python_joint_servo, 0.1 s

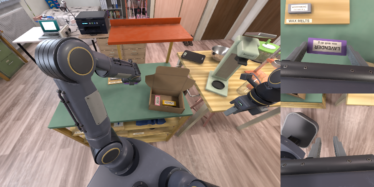R joints -10 6 -4 97 -18 76 -29, 415 -248 233, 7 5 -100, 61 -79 0, 30. L joints -24 17 -28 114 -59 35 70, 483 321 123, 41 35 -84, 52 -85 -10, 97. Torso joints 462. Base. Camera 40 32 649, 56 27 -79, 43 -90 0
right.servo_j([-0.178, 0.107, -0.077, 1.687, -0.308, 1.321, -0.500])
right.gripper.move(0.030)
left.servo_j([-0.426, 0.303, -0.497, 1.992, -1.026, 0.613, 1.220])
left.gripper.move(0.097)
torso.move(0.462)
base.move(0.000, 0.000, 0.000)

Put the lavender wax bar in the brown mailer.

right.servo_j([-0.178, 0.107, -0.077, 1.687, -0.308, 1.320, -0.500])
left.servo_j([-0.537, 0.231, -0.445, 2.065, -1.004, 0.733, 1.259])
left.gripper.move(0.087)
